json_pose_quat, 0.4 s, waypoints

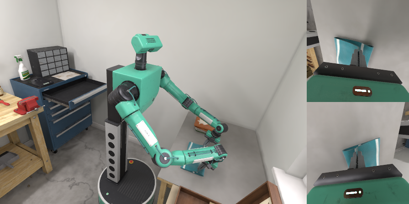R 592 -61 857, -36 3 -93, -93 -1 36, 3. L 590 205 857, -36 -2 -93, 93 0 -36, 3. Base. Camera 530 -927 1740, -32 83 -47, 91 41 10
{"right": {"position": [0.592, -0.061, 0.857], "rotation": [0.118, 0.699, -0.692, -0.138], "gripper": 0.003}, "left": {"position": [0.590, 0.205, 0.857], "rotation": [0.121, -0.695, -0.696, 0.137], "gripper": 0.003}, "base": [0.000, 0.000, 0.000]}

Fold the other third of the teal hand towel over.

{"right": {"position": [0.598, -0.061, 0.848], "rotation": [0.138, 0.695, -0.689, -0.155], "gripper": 0.000}, "left": {"position": [0.595, 0.205, 0.847], "rotation": [0.145, -0.689, -0.693, 0.156], "gripper": 0.000}}
